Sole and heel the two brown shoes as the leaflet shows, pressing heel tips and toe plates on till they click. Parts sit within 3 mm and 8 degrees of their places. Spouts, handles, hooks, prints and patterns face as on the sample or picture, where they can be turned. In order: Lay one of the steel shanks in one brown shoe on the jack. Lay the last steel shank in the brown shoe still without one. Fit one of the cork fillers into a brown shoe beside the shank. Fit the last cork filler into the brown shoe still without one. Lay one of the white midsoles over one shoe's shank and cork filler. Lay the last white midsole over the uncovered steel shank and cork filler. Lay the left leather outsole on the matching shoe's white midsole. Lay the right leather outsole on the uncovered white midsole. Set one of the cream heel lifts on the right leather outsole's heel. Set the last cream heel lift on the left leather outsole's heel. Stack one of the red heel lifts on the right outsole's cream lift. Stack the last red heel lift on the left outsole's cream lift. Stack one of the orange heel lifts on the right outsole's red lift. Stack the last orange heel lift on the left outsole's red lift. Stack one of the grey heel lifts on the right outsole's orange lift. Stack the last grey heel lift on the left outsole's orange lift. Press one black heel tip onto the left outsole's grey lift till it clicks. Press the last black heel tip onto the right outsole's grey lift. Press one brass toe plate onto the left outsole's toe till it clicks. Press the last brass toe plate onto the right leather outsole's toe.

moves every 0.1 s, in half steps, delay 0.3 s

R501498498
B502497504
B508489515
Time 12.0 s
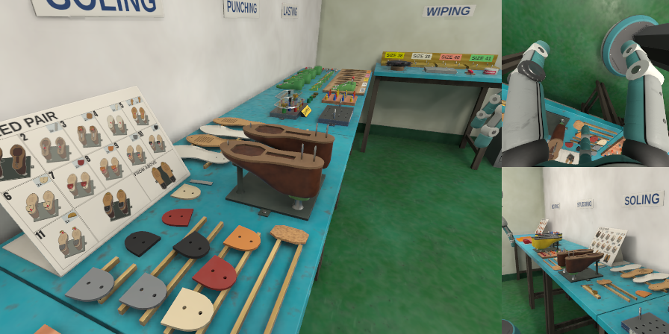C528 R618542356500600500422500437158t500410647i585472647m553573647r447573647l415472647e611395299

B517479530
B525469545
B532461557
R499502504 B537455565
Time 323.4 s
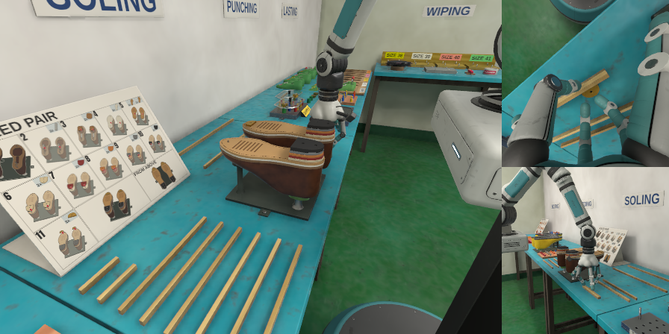C528 R561589461504600501409504541033t500476646i612464630m514520647r486519647l388464630e584439414

R501516506503500490500
R502514501
R501508498
R501504498
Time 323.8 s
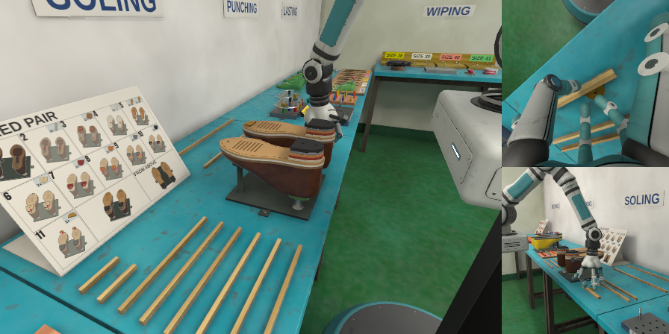C528 R561592463517598503410515541033t500476646i612464630m514520647r486519647l388464630e578443415

hold
R499500502
R493500503
R489500505m501502501
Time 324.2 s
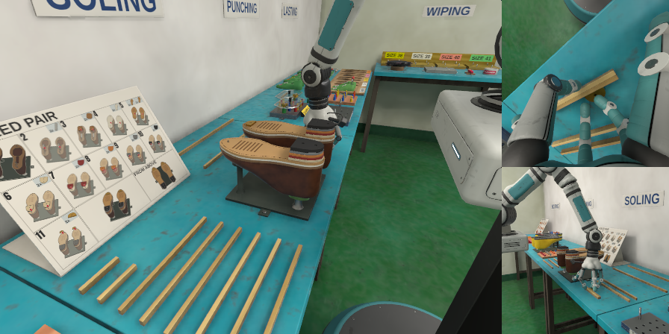C528 R561594463519598503410516541032t500476646i612464630m514519646r486519647l388464630e577445416

R488500504
R487498505m502503502
R487498505
R488500506m503504502
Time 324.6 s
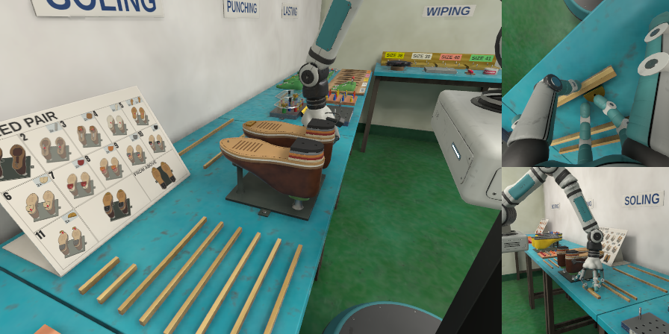C528 R559594463519598503410516541031t500476646i612464630m513518646r486519647l388464630e576446417

R489500505
R489500505
R490500503m502504502
hold
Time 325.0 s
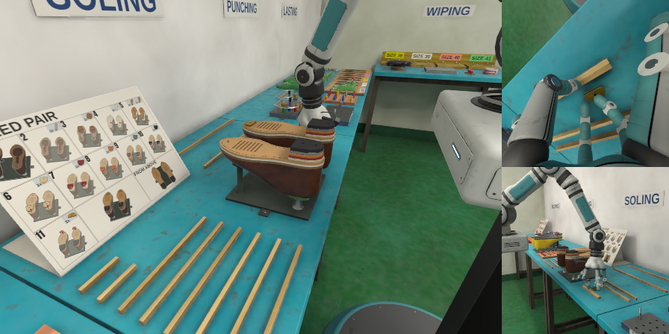C528 R556594465519598503410516541032t500476646i612464630m514518646r486519647l388464630e575447417

R500496500m502505502
R501490498
R501480498m502504501
R501472498m500499500
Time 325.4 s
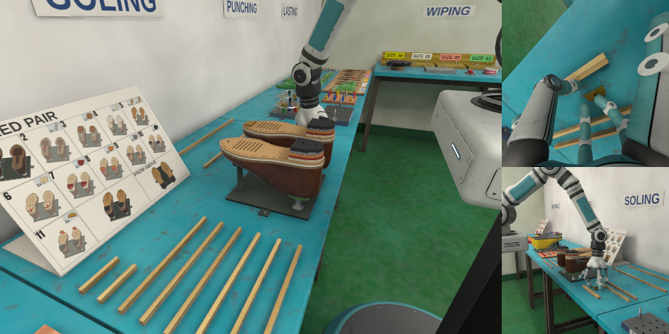C528 R554594466519598503410516541032t500476646i612464630m514519646r486519647l388464630e574447417

R503476500m499497499
R503484500
Rm499498499
hold
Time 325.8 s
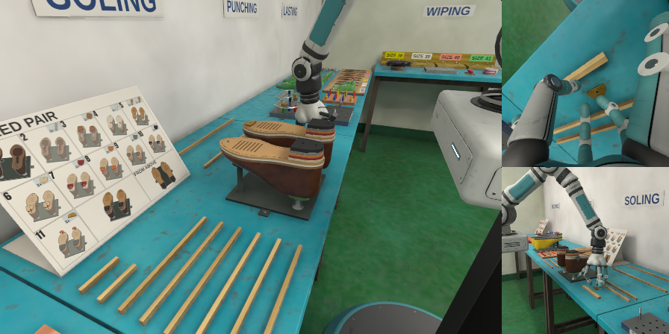C528 R554590466519598504410516541035t500476646i612464630m516523648r486519647l388464630e575445415

hold
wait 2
R497504498499500504500m499499499r501499499
R492508497499500512500t500504498i498501502m497496498r503496498l501500500
R486518495497500522500t500500501i501500500m499499500r501499500l499500499
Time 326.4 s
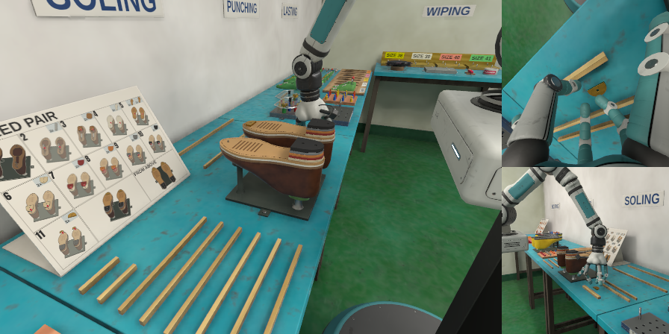C528 R554589466519598503410516541033t500476646i612464630m515520647r486519647l388464630e575444415

R482524494496500527500t500503499i499500501m498498499r502498499l500500499
R487524498498500520500t500504498i495502504m498497498r503497498l501501501
R494520498499500512500t500499501i500500499m501501501r499501501l497499497
R498512499498500506500i504499496l497499498
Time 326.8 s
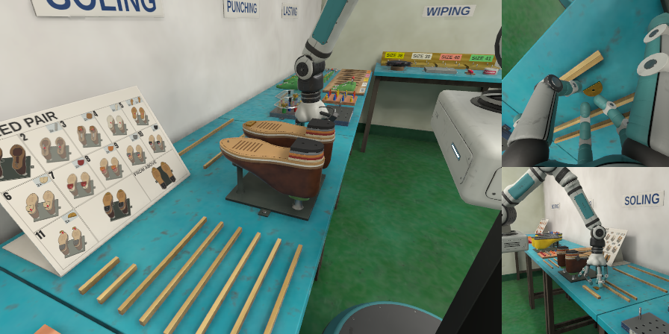C528 R552591465511599502409509541028t500478645i612464630m513518646r487517646l391464632e576444416

R501506498t500497502
Rl496499496
Ri504499496
R501498498t500502500i502499497m499498500r501498500
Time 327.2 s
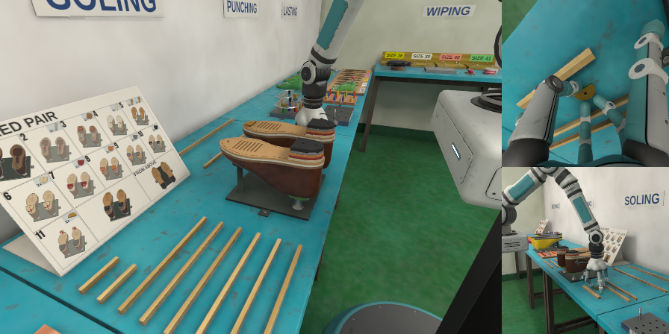C528 R550596465501600500409500541028t500477646i608465634m513518646r487517646l391465633e577446418

Rt500505500m497496500r503496500
Rt500505500r504495500
Rt500505500m496495500r504495500
Rt500505500m496495500r504495500
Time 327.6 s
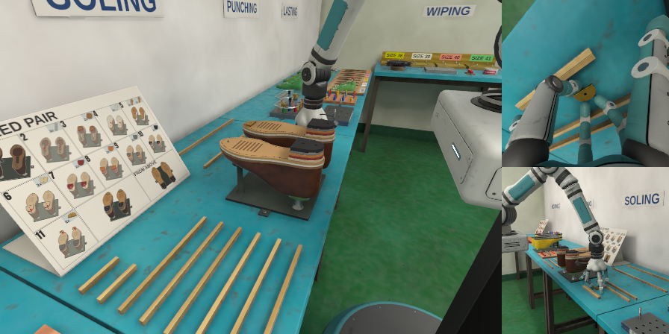C528 R550596465500600500409500541030t500477647i610465632m514519647r487518647l388464630e577447419

Rt500505500m496495500
Rt500503498m498498498r502497498
Rt500506496i502499499m497496496r504495496l504501504
Ri499500501l506502505
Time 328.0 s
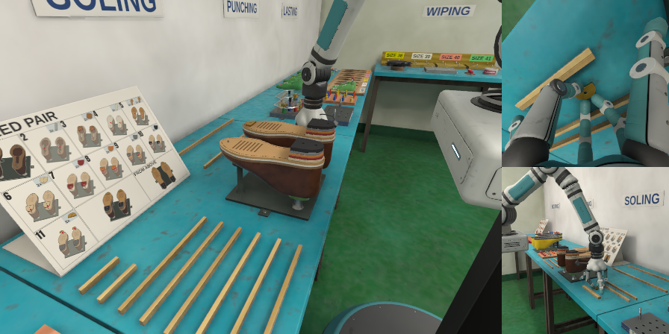C528 R550596465500600500409500541019t500482647i609465633m511514648r490513648l388464629e577447418

Rt500507497i497501502m496494497r504494497
R501498498i495502504l506502505
R501498498l506502505
Rt500504498i494502504r503497498l506502504
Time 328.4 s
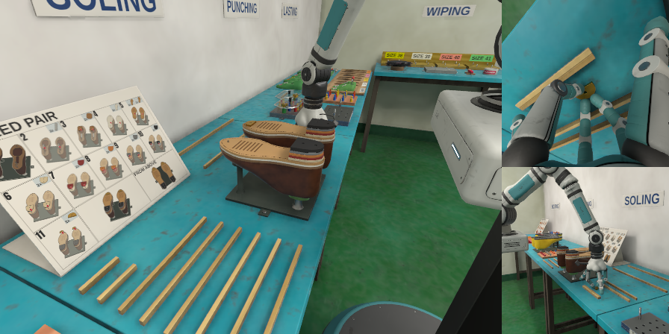C528 R550596465500600500409500541016t500484646i609464633m510513647r491512647l389464631e577447418

R501498498t500505498i494502504m497496498r503497498l506502504
Ri494502504l506502504
R501496498i493502504l507502504
R501494498i493502504l507502504
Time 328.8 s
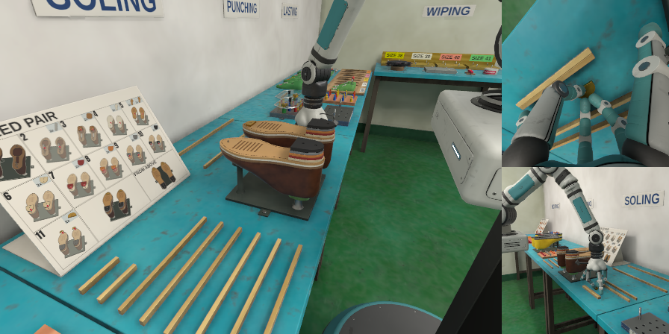C528 R550595465500600500409500541010t500487646i604466637m508511646r493509646l397467638e577446418

R501490498i493502504
R503488500i494502503l505501502
R503486500
R501488498
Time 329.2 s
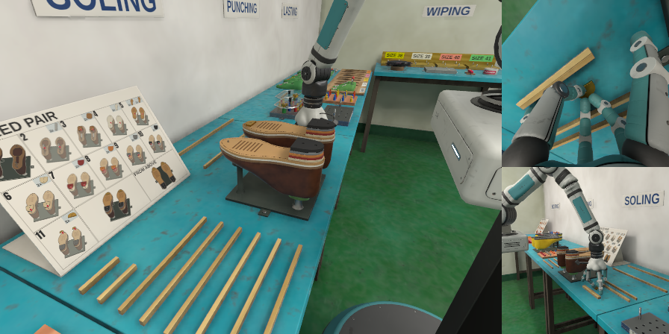C528 R550595465500600500409500541010t500487646i596469642m508511646r493509646l405469642e577446418

R501492498
hold
hold
R500490500
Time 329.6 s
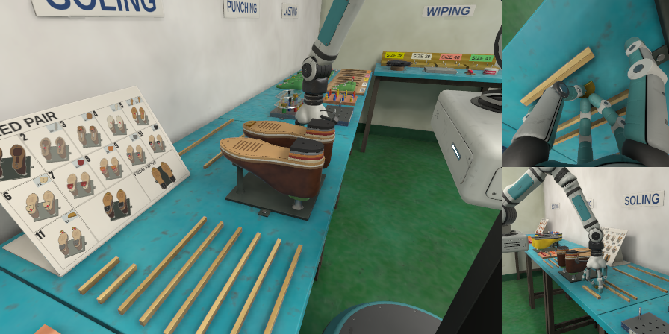C528 R550593465500600500409500541010t500487646i590471645m508511646r493509646l410470644e578445417

R500482497
R496466495
R493450493
R491428489
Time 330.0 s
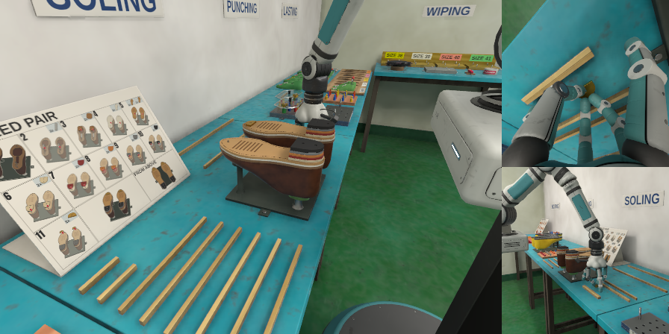C528 R550591465500600500409500541010t500487646i590471645m508511646r493509646l410470644e578444417

R489410487
R486398485
R483392483
R477398477
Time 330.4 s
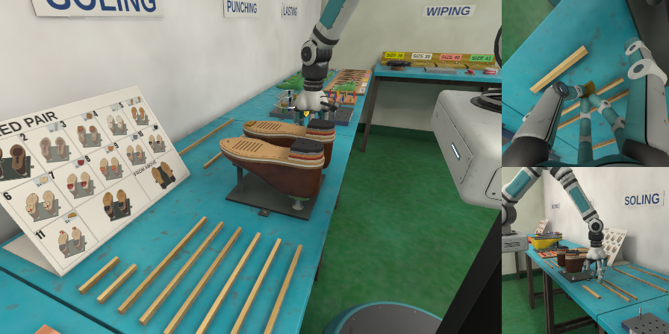C528 R548579463500600500409500541010t500487646i590471645m508511646r493509646l410470644e581438411

R471410472
R459434461
R447454450
R433478438
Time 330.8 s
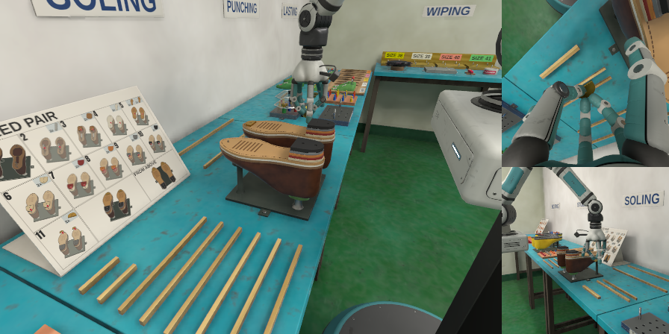C528 R543558459500600501409500541010t500487646i590471645m508511646r493509646l410470644e586428398

R424494431
R418506425
R417510424
R415512423
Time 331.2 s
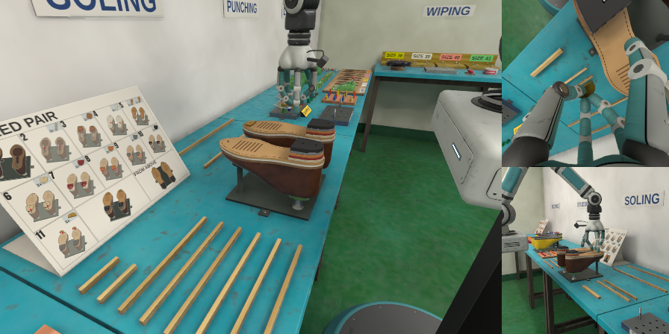C528 R531550448501600501409500541010t500487646i590471645m508511646r493509646l410470644e586424389

R415510423
R418510422
R417510424498498503500
R423510428
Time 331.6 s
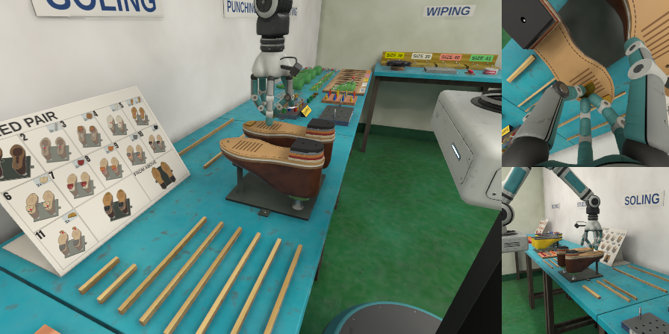C528 R512552431501600501409501541010t500487646i590471645m508511646r493509646l410470644e578426385

R430510436
R444508448
R459504461
R475502477
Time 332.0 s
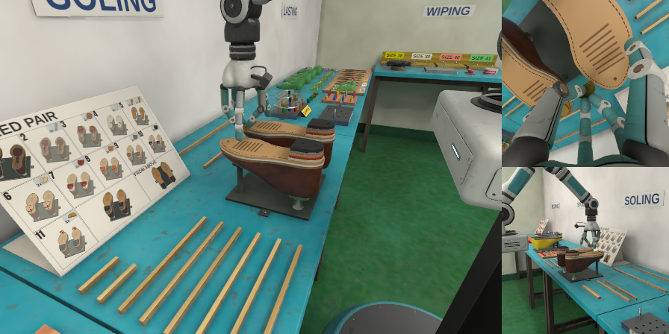C528 R494554415500600500409500541010t500487646i590471645m508511646r493509646l410470644e569429381

R486500488
hold
R500498500
hold
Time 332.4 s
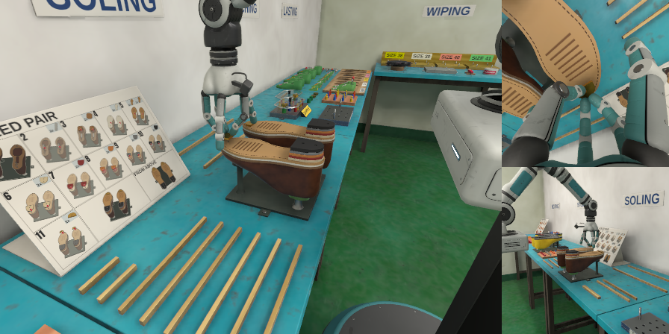C528 R486556408500600500409500541010t500487646i590471645m508511646r493509646l410470644e563432379

hold
R504498501
hold
hold
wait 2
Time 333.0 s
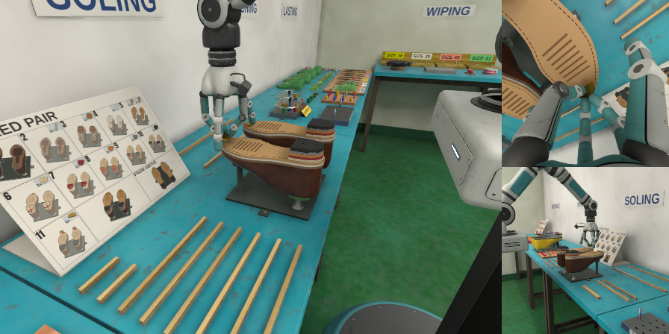C528 R486556407500600500409500541010t500487646i590471645m508511646r493509646l410470644e562432379

hold
R503498502
hold
R503498502
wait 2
R502500501
R502504501
R503508502
R503508502
R504508501
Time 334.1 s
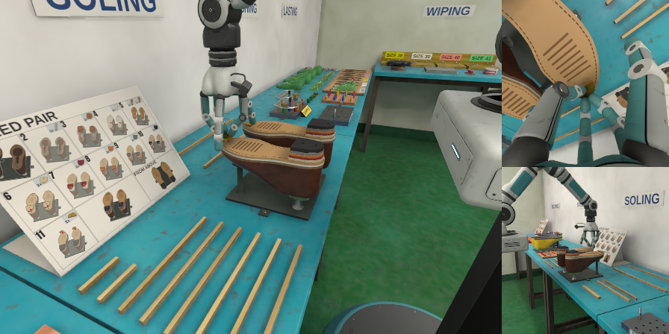C528 R486556408500600500409500541010t500487646i590471645m508511646r493509646l410470644e562432379

R503506500
R503504500
R502504501
hold
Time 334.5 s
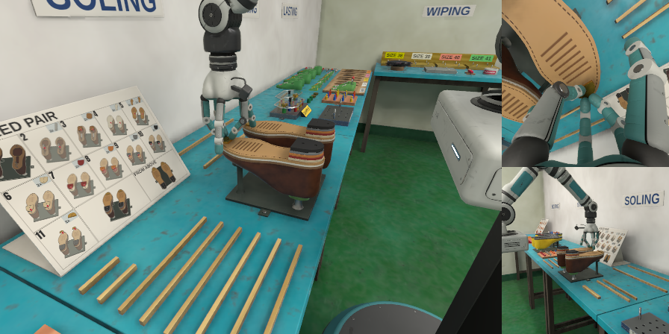C528 R486558408500600500409500541010t500487646i590471645m508511646r493509646l410470644e562433379

hold
R503506500t500506497m497495497r503496497l501501501
R504508501
R504512501
R504518501500502500500
R504522501
R503526500
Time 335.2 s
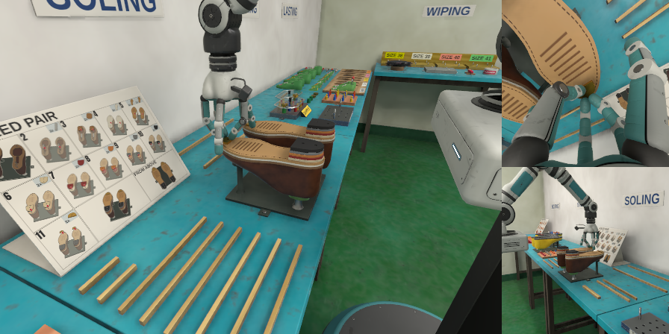C528 R486558408500600500409500541010t500487646i590471645m508511646r493509646l411471645e561433379

R502528501500500500500
R503530500
hold
R502528501
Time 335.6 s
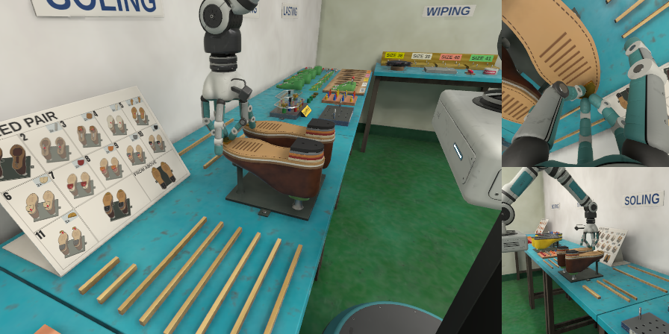C528 R486559408499600500409499541010t500487646i590471645m508512646r493510646l411471645e561433380

R502522501
R502514501
R502506501
R502498501
R502496501
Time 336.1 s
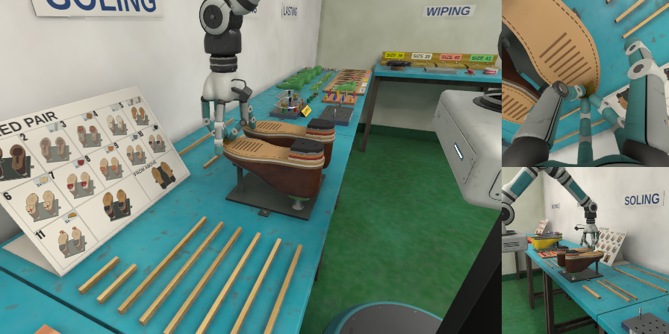C528 R486559408499600500409499541010t500487645i590471645m508512646r493510646l411471645e561434380

R502494501
hold
hold
hold
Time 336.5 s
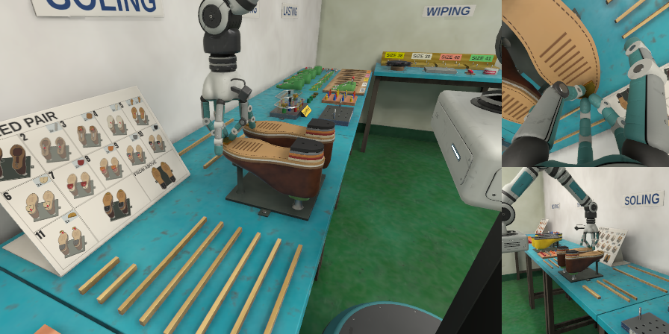C528 R486559408500600500409500541010t500487646i590471645m508511646r493509645l411471645e561433379

R504498501t500505496i502500499m497496497r502497498l497499499
Rt500502498i511497494m499498499r499502501l488496493
Rt500496500i517495490m502503500r495508503l481494488
Rt500494501i514495491m503504500r494509503l485495490
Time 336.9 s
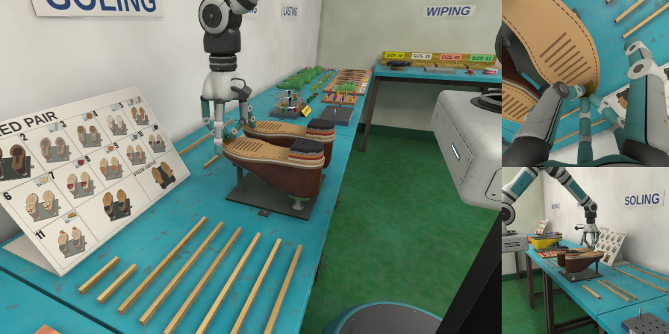C528 R486559408499600500409500541007t500487646i590471645m508511646r495506644l411471645e561433379

Ri512496491m503504501l488496491
Ri509497492m502503501l492497493
hold
hold
